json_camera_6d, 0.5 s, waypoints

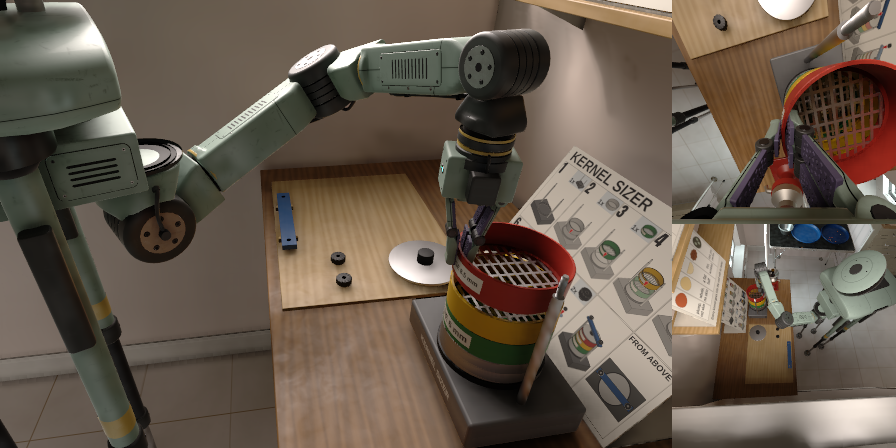R 166 38 613, -4 84 54, 99 9 -6, 6. Base. Camera 593, 1 -84 -54
{"arm": {"position": [0.166, 0.038, 0.613], "rotation": [0.097, -0.538, 0.837, 0.994, 0.089, -0.058], "gripper": 0.006}, "base": [0.000, 0.000, 0.000]}

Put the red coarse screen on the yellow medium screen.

{"arm": {"position": [0.167, 0.045, 0.618], "rotation": [0.097, -0.540, 0.836, 0.995, 0.083, -0.061], "gripper": 0.000}, "base": [0.000, 0.000, 0.000]}
